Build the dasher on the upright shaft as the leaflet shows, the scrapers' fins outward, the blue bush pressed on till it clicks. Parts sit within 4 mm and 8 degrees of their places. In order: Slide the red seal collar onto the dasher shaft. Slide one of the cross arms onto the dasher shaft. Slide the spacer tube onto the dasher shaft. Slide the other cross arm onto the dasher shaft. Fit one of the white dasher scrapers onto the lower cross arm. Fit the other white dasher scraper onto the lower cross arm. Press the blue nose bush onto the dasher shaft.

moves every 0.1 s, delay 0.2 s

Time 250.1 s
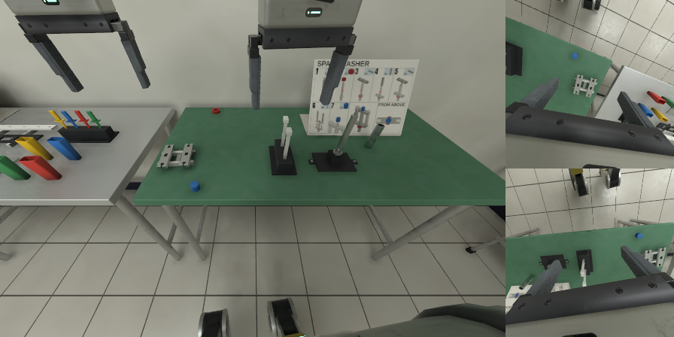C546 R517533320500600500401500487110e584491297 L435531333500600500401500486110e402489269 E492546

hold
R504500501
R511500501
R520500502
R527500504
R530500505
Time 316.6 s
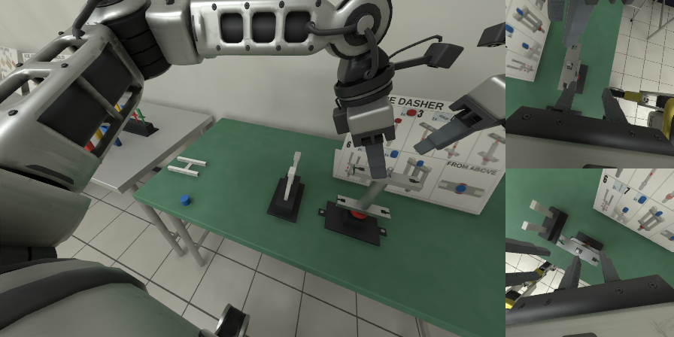C543 R579548316491595531596500527035e613495235 L552550303547586482463500407048e452505324 E524543

R467512522499516500500 L456496476
R468511521499517500500e468491533 L461498479
R468511521498517500500e465492532 L469499484
R467511521498516500500e464497531 L478499488
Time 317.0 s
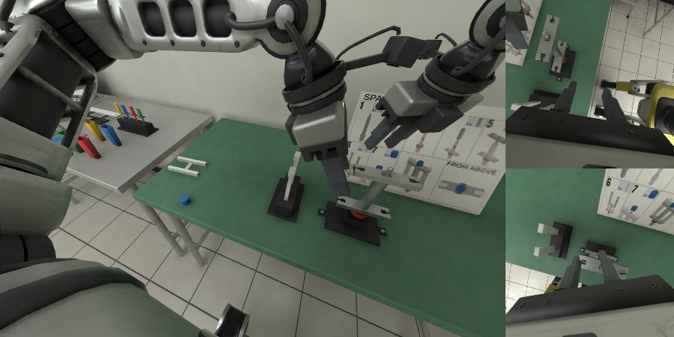C543 R564553326499595530600500503035e600491250 L532548293547586482463501407048e435504322 E524543

R466512522499515500500e462502531 L488499493
R466513523499515501500e461505529 L495500497
R467512522499514501500
R469511520499511500500 L500500500
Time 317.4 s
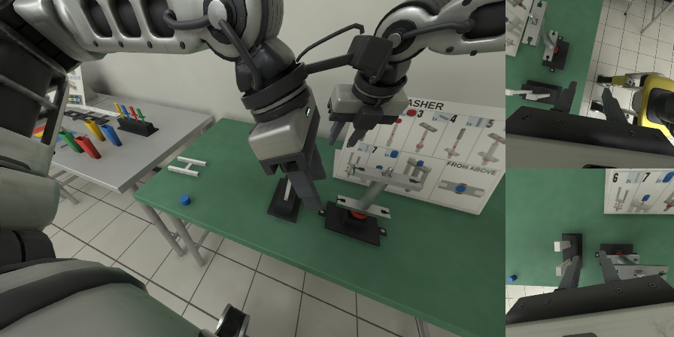C543 R551557334506596527598499481035e588491261 L524548289547586482463500407048e430505320 E524543

R475508516500507500500
R482506511500505500500
R489503507
R495502503
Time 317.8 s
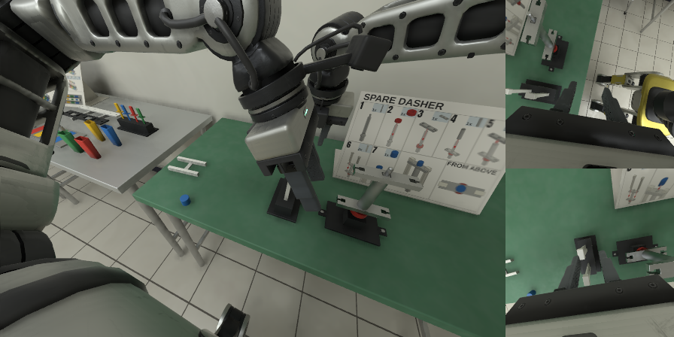C543 R538562343510597524594499465035e572495271 L524548288547587481463500407048e429505320 E524543

hold
hold
hold
hold
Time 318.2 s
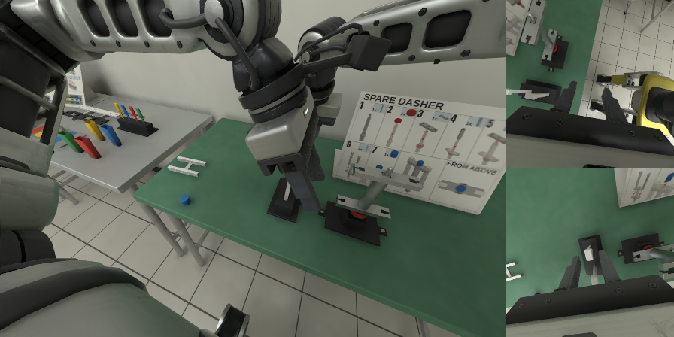C543 R535563345510597524593499463035e569497273 L524548288546587481463500407048e429505320 E524543

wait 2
R498505501500501501500
R497511502
R497516502
R497519501
R499520500
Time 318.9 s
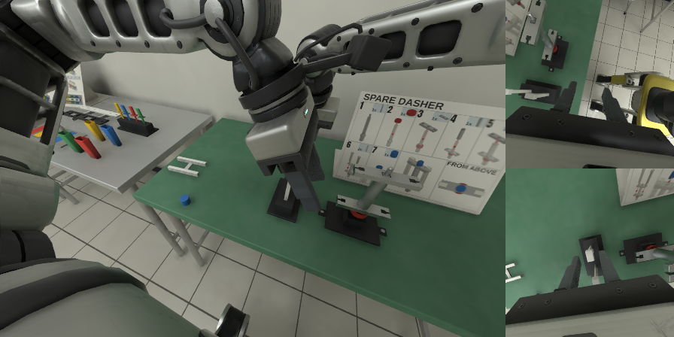C543 R534566345510597524593500462035e569498274 L524548288547587481463500407048e429505320 E524543

R500519500
R500515500
R500510500
R500505500
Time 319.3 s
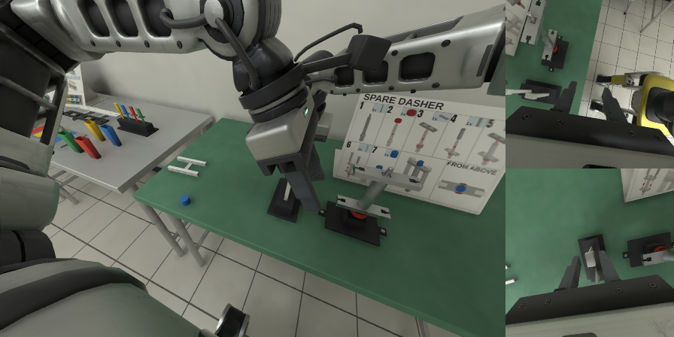C543 R534575345510597524593500462035e568502276 L524548288547587481463500407048e429505320 E524543

R500502500
hold
hold
R500500500500500500465
hold
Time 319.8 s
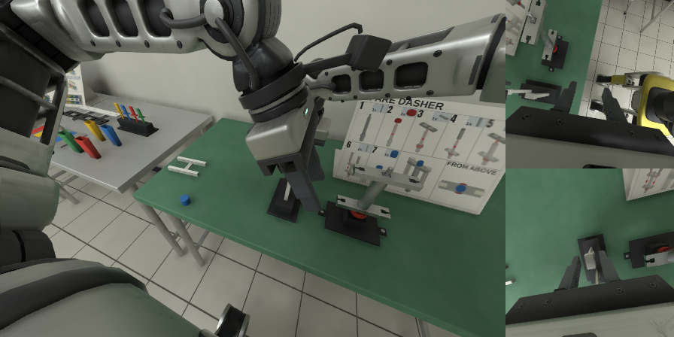C543 R534577345510597524593500462035e568503276 L524548288547587481463500407048e429505320 E524543

hold
hold
R500498500
R500492500
R500483500
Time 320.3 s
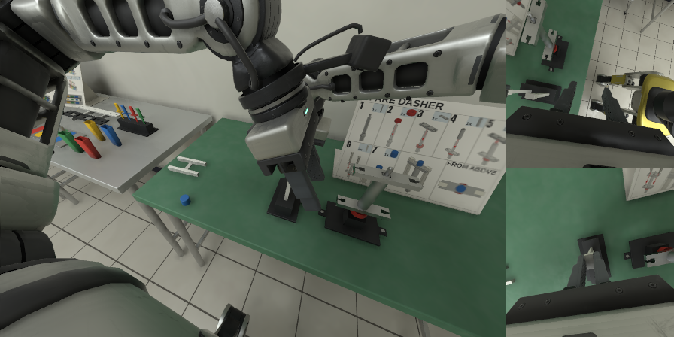C543 R534577345510597524593500462015e568503276 L524548288547587481463500407048e429505320 E524543

R500474499
R501468499
R503466498500495500500
R504466496500488500500
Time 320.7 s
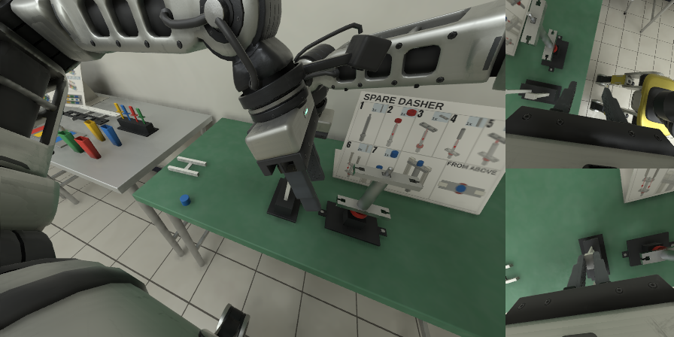C543 R534570345510597524593500462015e568500275 L524548288547587481463500407048e429505320 E524543

R509467492500481500500
R513468488501476500500
R514470486500473500500
R514473486500471500500
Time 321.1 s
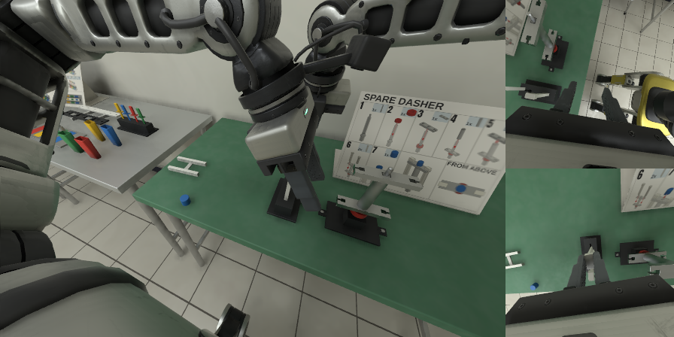C543 R537553343504597526599500483015e577493268 L524548288547586481463500407048e429505320 E524543

R514475487500471500500
R514476486500471500500
R514477485500470500500e520500487
R515478485500470500500e518500488
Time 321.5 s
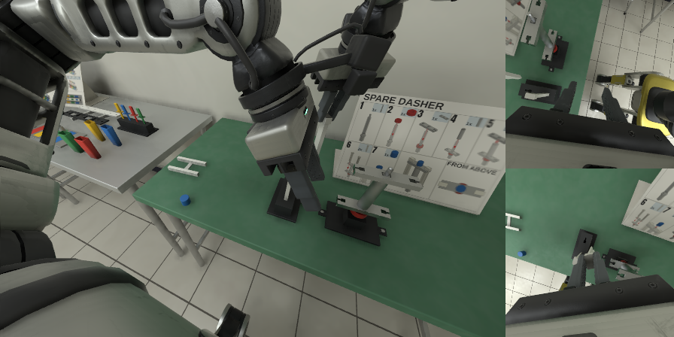C543 R543541336493596526597500526015e588492261 L524548288547587481463500407048e429505320 E524543

R515477485500470500500
R516477484500471500500
R517478484500472500500
R517479483500474500500
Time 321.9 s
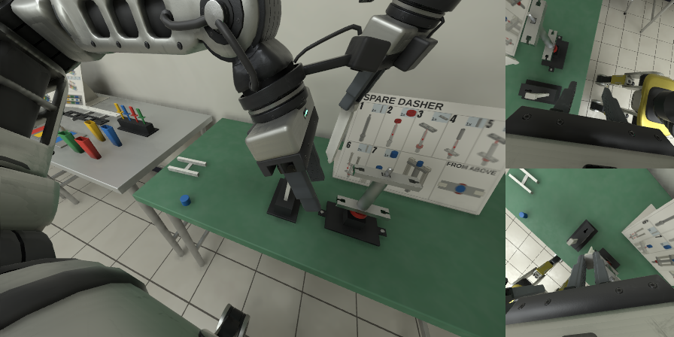C543 R548533330483596522579500561015e594492258 L524548288547587481463500407048e429505320 E524543

R516483484500479500500
R515487485500484500500
R513495488500488500500
R509503492500491500500
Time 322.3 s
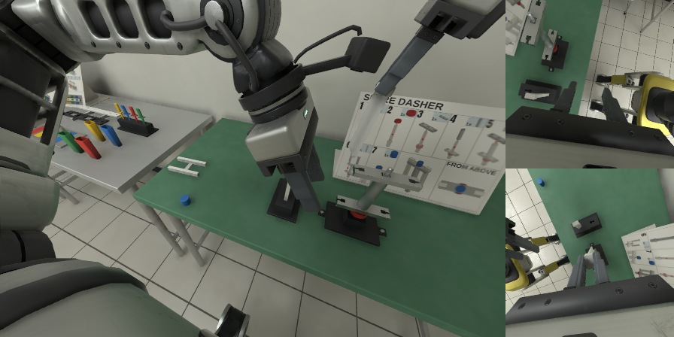C543 R556524323476596514550499586015e599493254 L524548288547587481463500407048e429505320 E524543

R505511496499495500500
R502513499
R500509500
R500503500500500500500
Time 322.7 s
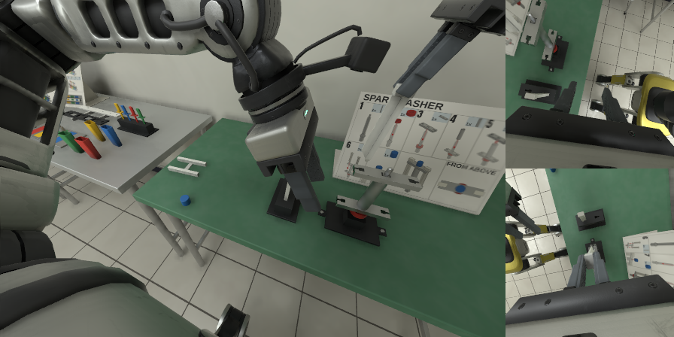C543 R560524319474596511538500593015e602496252 L524548288547587481463500407048e429505320 E524543

hold
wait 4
R499501500
R499502500
R499503501
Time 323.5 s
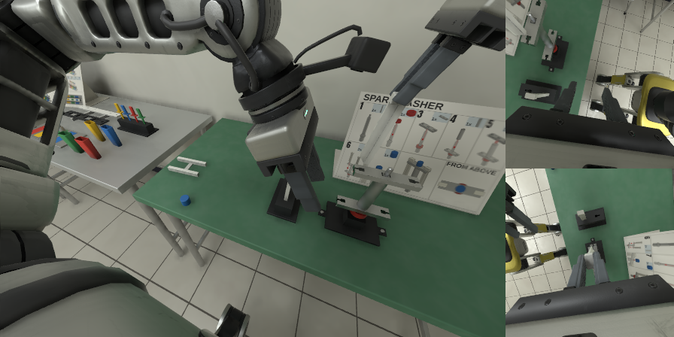C543 R560526319474596510538500593015e603497252 L524548288547587481463500407048e429505320 E524543

R500504501499500499500
R500504501
R500504501
R500505500
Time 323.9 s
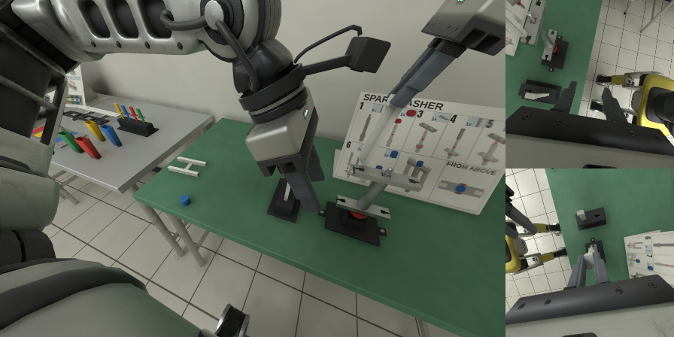C543 R560528320475596509537500593015e603497252 L524548288547587481463500407048e429505320 E524543

R500506499
R500505500
R500505500
R500505500
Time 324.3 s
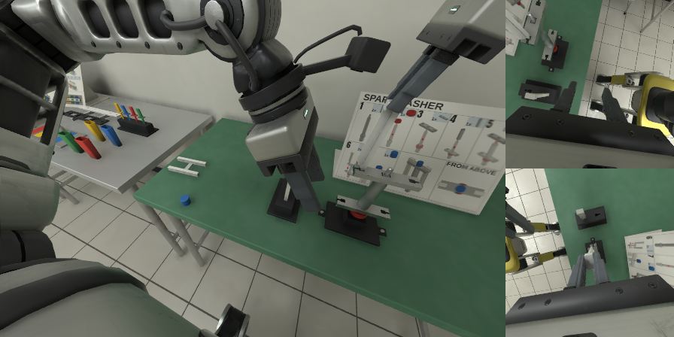C543 R560530320475596510537500593015e603498252 L524548288547587481463500407048e429505320 E524543

R500505500
R500505500
R500506500
R500504500
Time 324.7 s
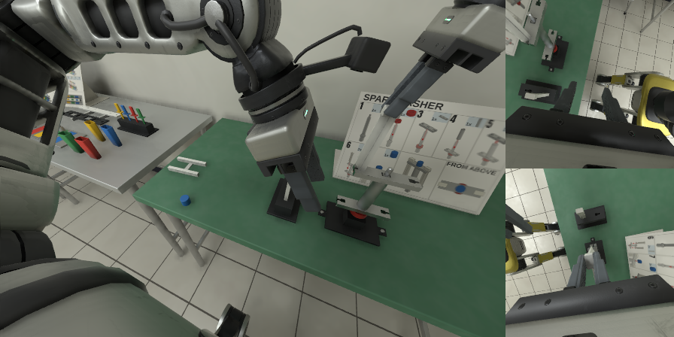C543 R560532320475596509537500593015e604499252 L524548288547587481463500407048e429505320 E524543

hold
hold
R500508499e502501498
R501518500500500501500e504505498
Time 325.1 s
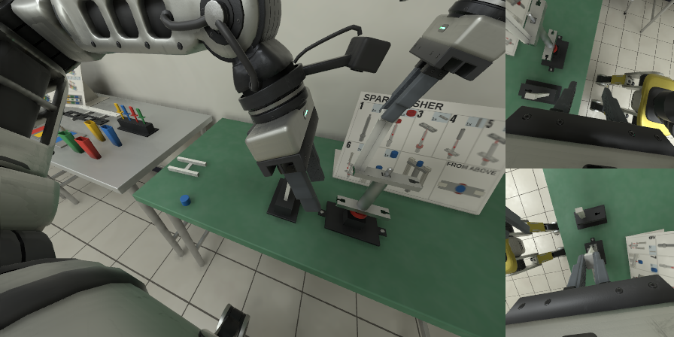C543 R560534320475596510537500593015e604499252 L524548288547587481463500407048e429505320 E524543

R501526500
R500531500
R500534500
R500533500
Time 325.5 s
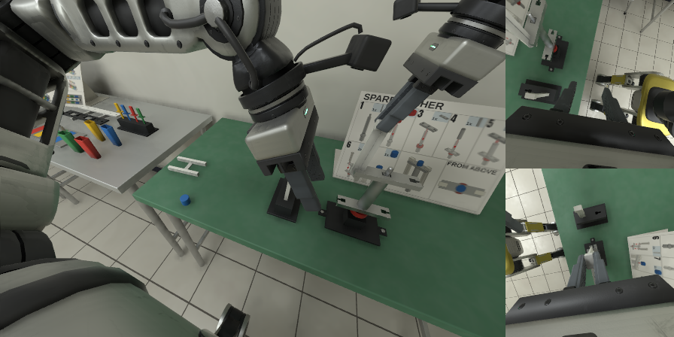C543 R560540320475596510537501593015e606501251 L524548288546587481463500407048e429505320 E524543

R500527499
R500520499
R500514500
R500510500
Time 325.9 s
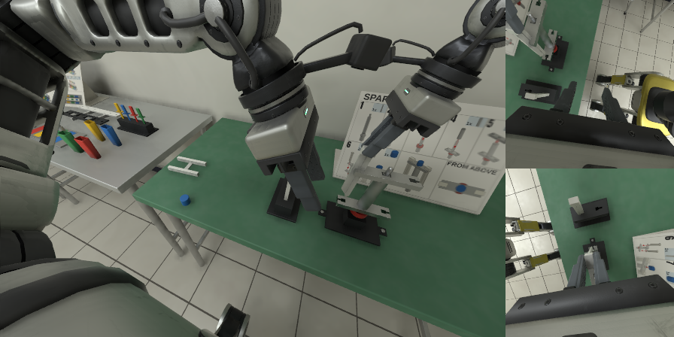C543 R560554319475596509537501593015e609507252 L524548288547587481463500407048e429505320 E524543

R500509500
R500509500
R500510500
R500510500
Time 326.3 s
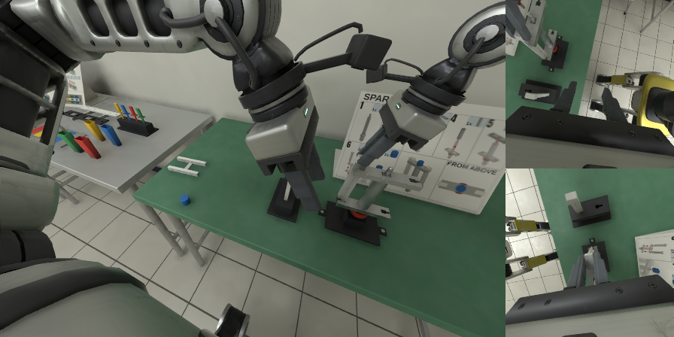C543 R560560319475596510537501593015e610510252 L524548288547587481463500407048e429505320 E524543

hold
hold
hold
R500501500
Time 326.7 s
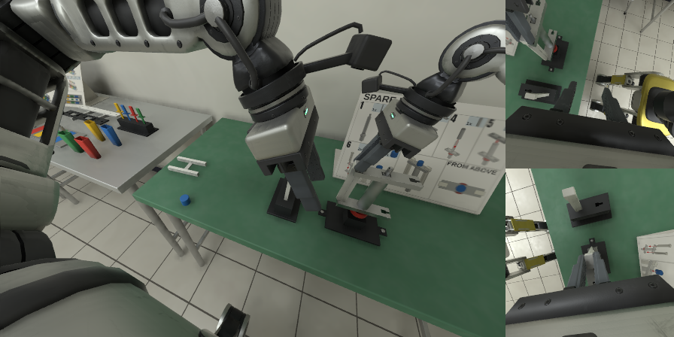C543 R560563319475596510537501593015e610511252 L524548288546587481463500407048e429505320 E524543

hold
hold
R500501500499500500517
hold
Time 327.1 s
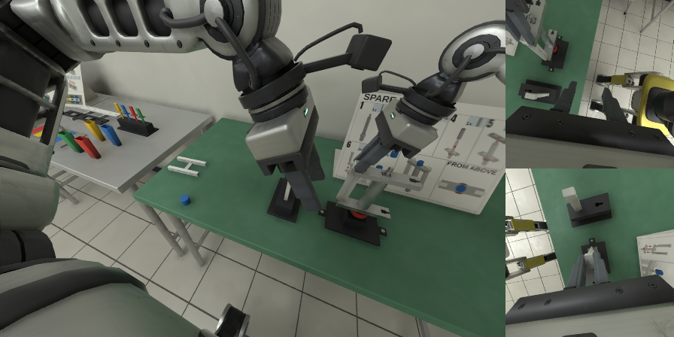C543 R560563319475596510537501593015e610511252 L524548288547587481463500407048e429505320 E524543

hold
hold
R500499500
R500493500 L500495500
R500486500e498490498 L500488500
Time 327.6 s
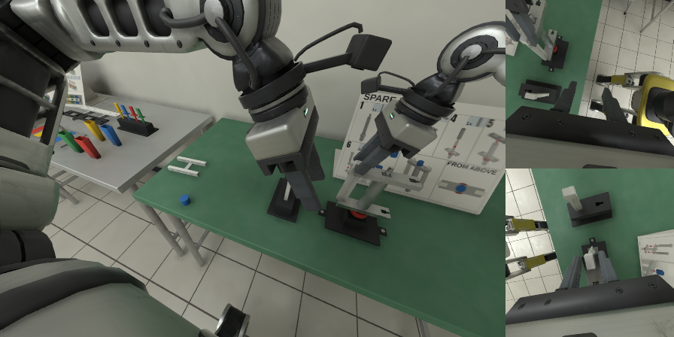C543 R560563319475596509537501593032e610511252 L524548288547587481463500407048e429505320 E524543

R499480500 L500479500
R498478500 L500472500e501488495
R492482502 L500470500e502486494
R484490505 L500471499e503487494
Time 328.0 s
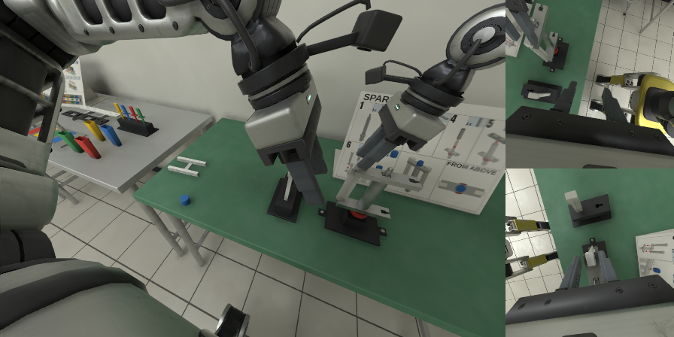C543 R560557319475596509537501593032e609507252 L524541289547587481463500407048e429501319 E524543

R473499508 L500476500
R465506510500500500513 L500482500
R459512511 L500490500
R456515512500501501500
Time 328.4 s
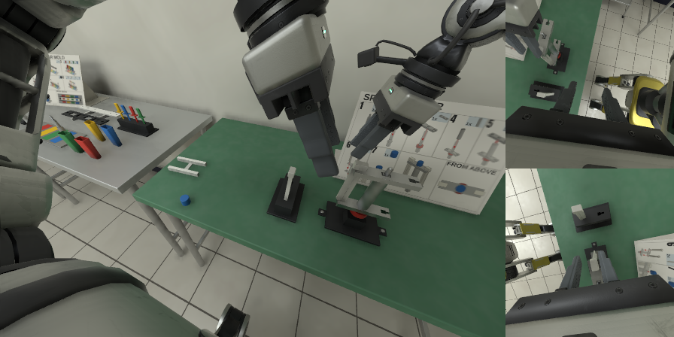C543 R551554322475596509537502593032e603506258 L524530288546587481463500407048e430497317 E524543

R459515511
R465514510
R473512507
R481508505 L500500500
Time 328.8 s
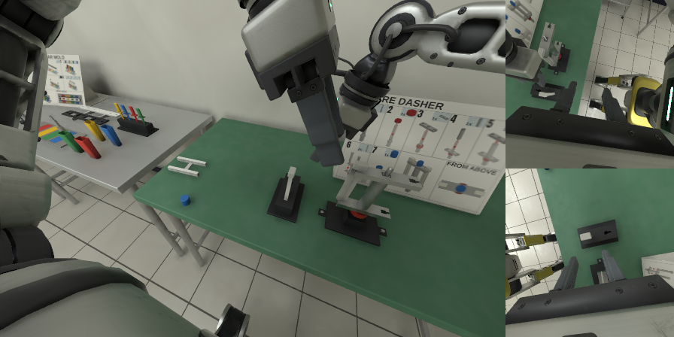C543 R535559326474596508538502592045e594507266 L524528288546587481463500407048e430497317 E524543

R490504503
hold
hold
hold
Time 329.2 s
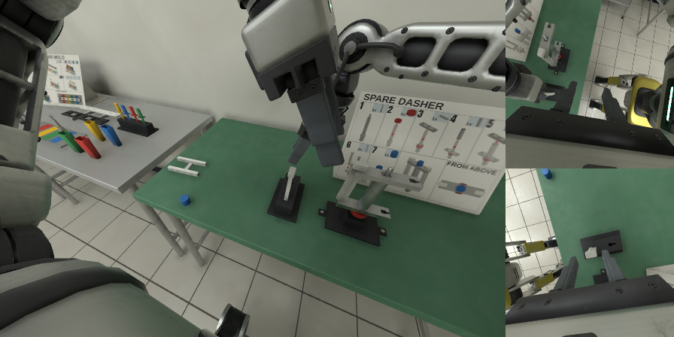C543 R526563329474596509538502592045e588509270 L524528288546587481463500407048e430497317 E524543

R500500500
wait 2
R500506500
R500511499
R500516499
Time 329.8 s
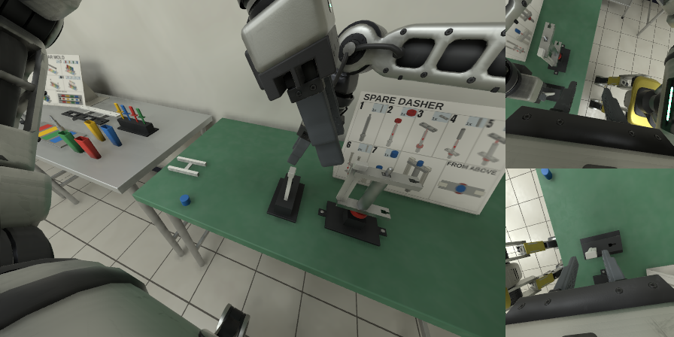C543 R526563329474596509538502592045e588509270 L524528288547587481463500407048e430497317 E524543

R500519499e501505501
R500520500
R499518500
R499515500
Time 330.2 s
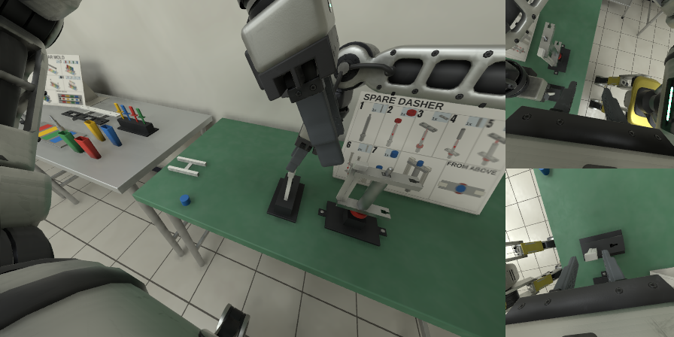C543 R526571328474596509538502592045e589512271 L524528288547587481463500407048e430497317 E524543

R500510500
R501506500
hold
R500500500
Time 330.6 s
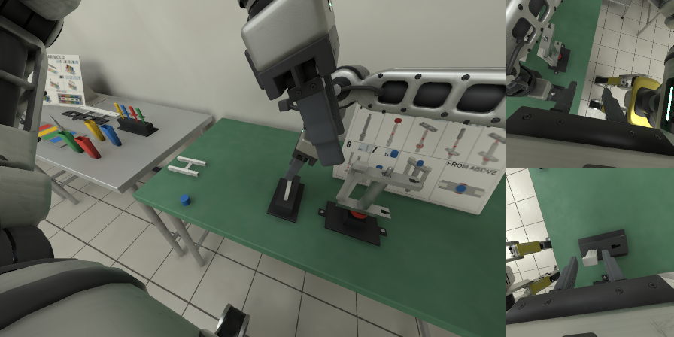C543 R525576328474596509538502592045e589514272 L524528288547587481463500407048e430497317 E524543

hold
R500499500500499500460
R500500500500499500460
R500500500500500500460
R500500500500500500490
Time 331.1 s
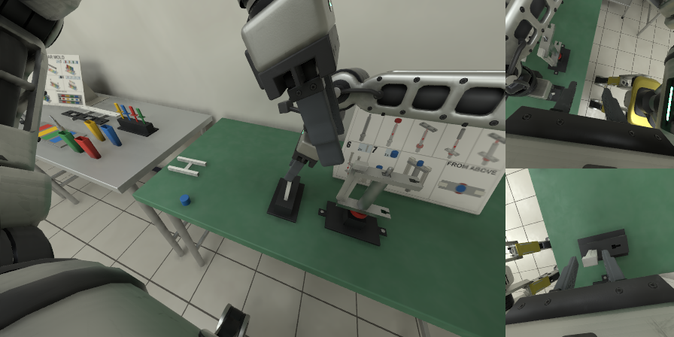C543 R526576328474596509537502593031e589514272 L524528288547587481463500407048e430497317 E524543

R500499500500500500490
R500492500500500500490
R500482500
R500473500
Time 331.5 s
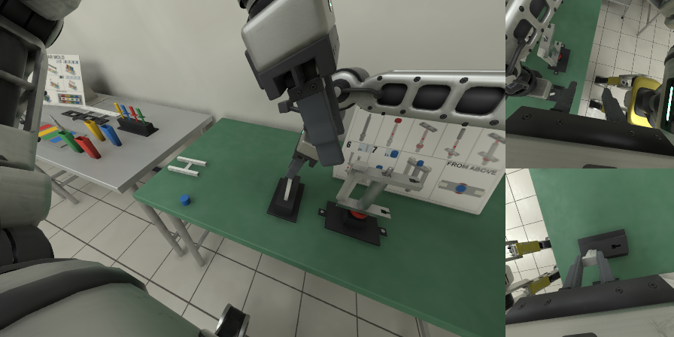C543 R526576328474596508537502593025e589514272 L524528288547587481463500407048e430497317 E524543

R501466500500501500500
R505462499500505500500
R509459498500511500500
R517457496500517500500
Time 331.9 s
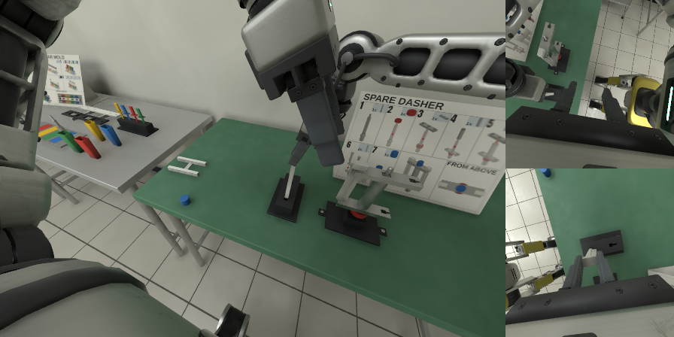C543 R526563328474596509539502592025e589509270 L524528288547587481463500407048e430497317 E524543

R523456493500522500500e511472478
R527458492500525500500e510472476
R528460492500526500500e509475476
R528463493500527500500
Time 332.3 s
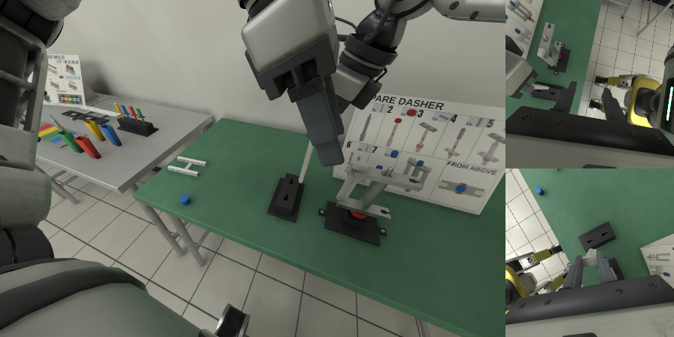C543 R534545326478596516563502578025e592499263 L524528288547587481463500407048e430497317 E524543

R529465493500528499500
R531467491500529499500
R533469490500529500500
R536473489500528500500
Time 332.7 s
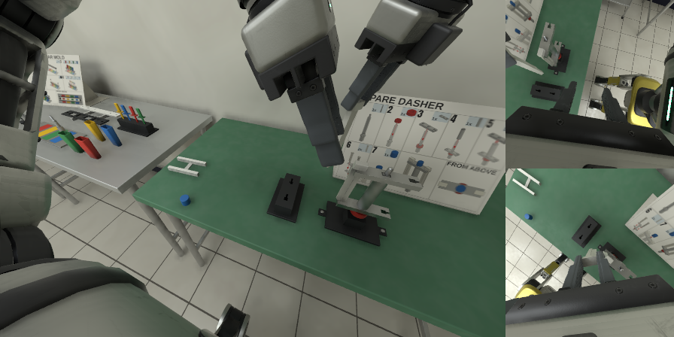C543 R549527322488596525592501540025e596487250 L524528288547587481463500407048e430497317 E524543

R540478489499528499500
R544484487499528499500
R546491485500526499500e510494476
R545500485500523499500e512498476
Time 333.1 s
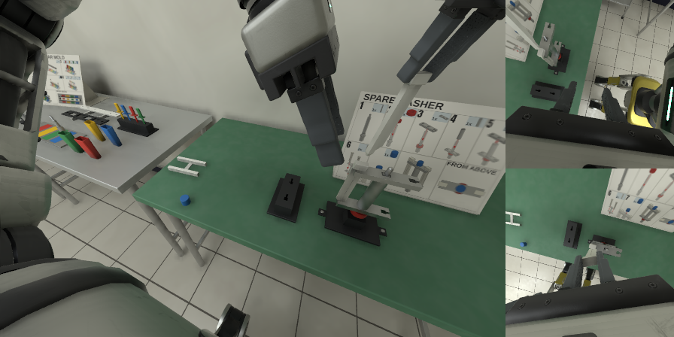C543 R566517317500596527600501498025e599483241 L524528288547586481463500407048e430497317 E524543

R541507487500520500500
R531515490500515500500
R520519493500510499500
R509519497499506499500
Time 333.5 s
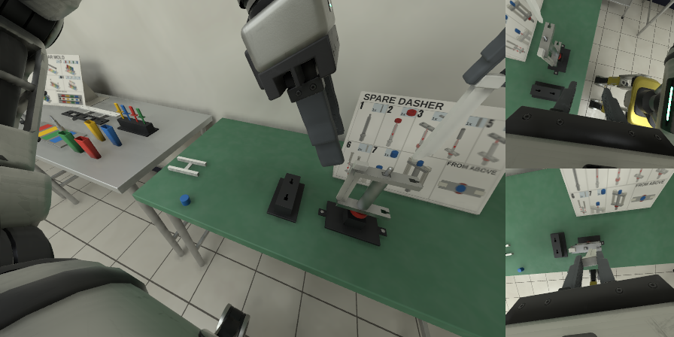C543 R583519311508596526595501468025e605484232 L524528288547587481463500407048e430497317 E524543

R503517499 L500500500
R500510500
R500503500
hold
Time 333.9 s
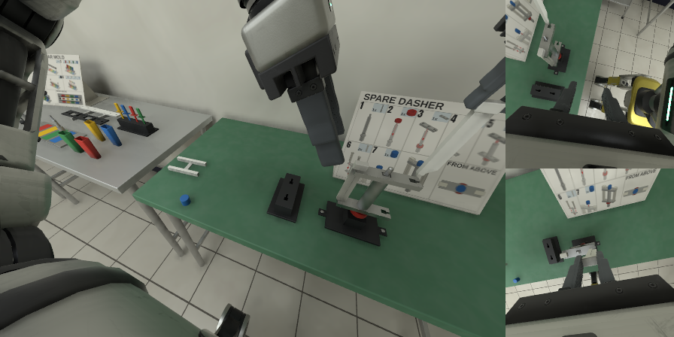C543 R586526310510596525593500463025e607486231 L524528288547587481463500407048e430497317 E524543

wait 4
R500501500
R500502500
R500504500501500501500
R500504500
R501504500
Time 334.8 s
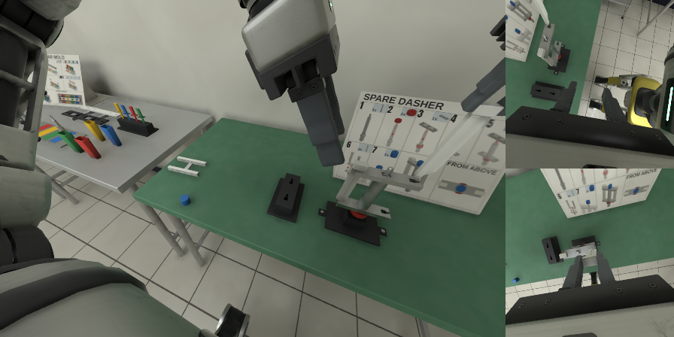C543 R586527310510596525593500463025e608486231 L524528288547587481463500407048e430497317 E524543

R500505500
R500505499
R500505499
R500505500
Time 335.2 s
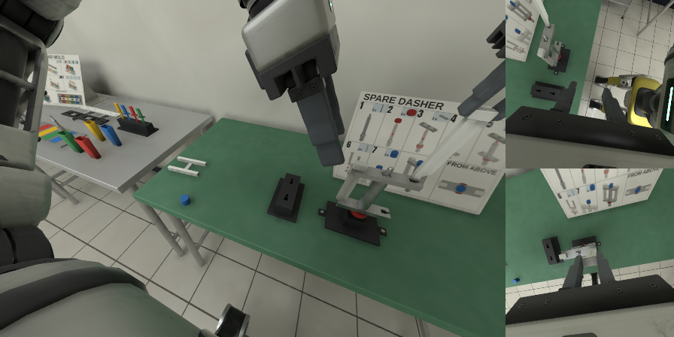C543 R586529310509596526593501463025e609487230 L524528288547587481463500407048e430497317 E524543

R500505500
R500505500
R500505500
R500505500
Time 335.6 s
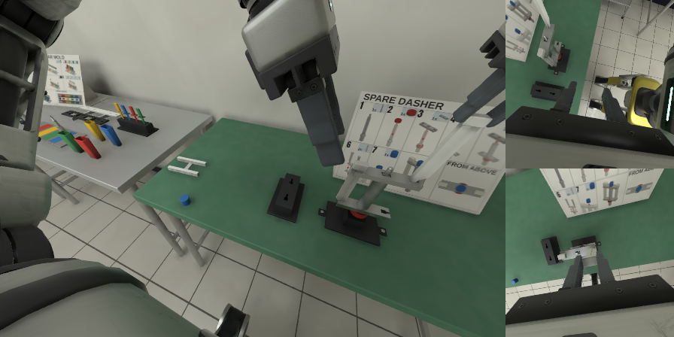C543 R586531310509596526593501463025e609488230 L524528288547587481463500407048e430497317 E524543

R500506500
hold
R499502500
hold
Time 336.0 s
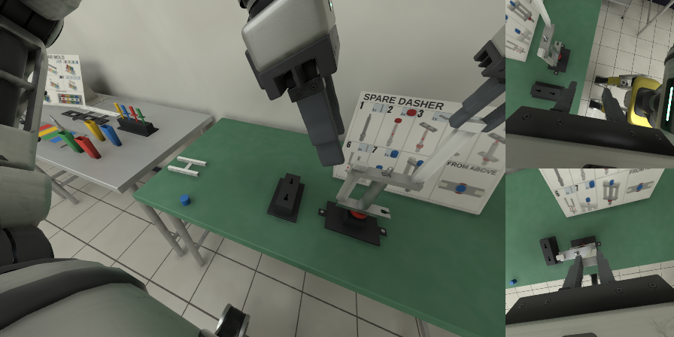C543 R586533310509596526593501463025e610489230 L524528288547587481463500407048e430497317 E524543

hold
hold
R500507501
R500516501499501500500
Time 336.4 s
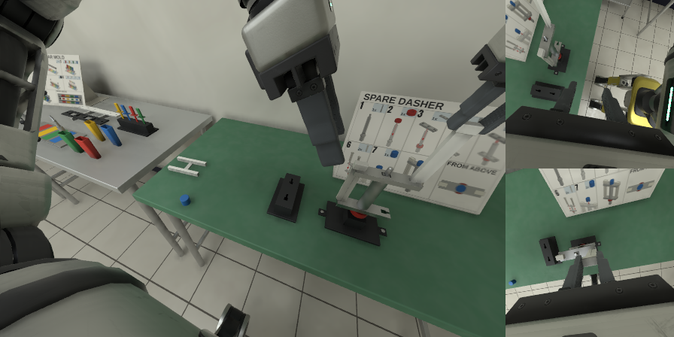C543 R586534310509596526593501463025e610489230 L524528288547587481463500407048e430497317 E524543

R501526500e503505501
R500532500e505507501
R500534500e506509502
R500533500
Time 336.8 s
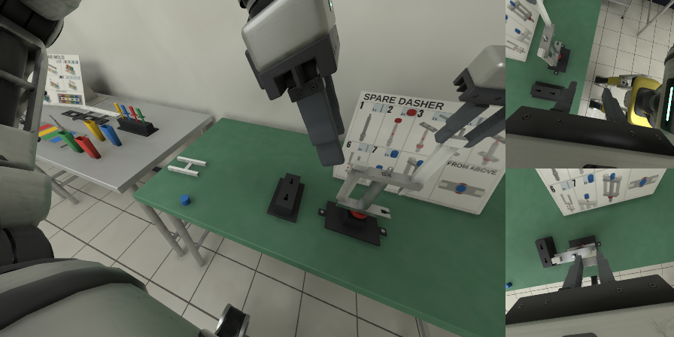C543 R586542310510596525593500462025e611490231 L524528288547587481463500407048e430497317 E524543

R500527500
R500520500
R500514500
R500510500
